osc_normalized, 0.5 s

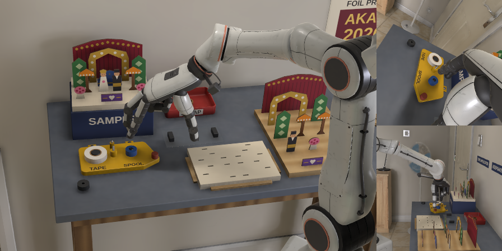R 566 -106 86, 2 0 -100, 89 46 2, 136, tips 21 -15 175, 34 147 178, 9 149 178, -14 57 94, -30 56 84. Camera -136 987 1025, 41 -71 -58, -85 -52 4

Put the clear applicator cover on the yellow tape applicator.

[-0.089, -0.622, -0.009, 0.002, 0.004, 0.365, -1.00, 0.000, 0.000, 0.000, 0.000, 0.000, 0.000, 0.000, 0.000, 0.000, 0.000, 0.000, 0.000, 0.000, 0.000, 0.000]
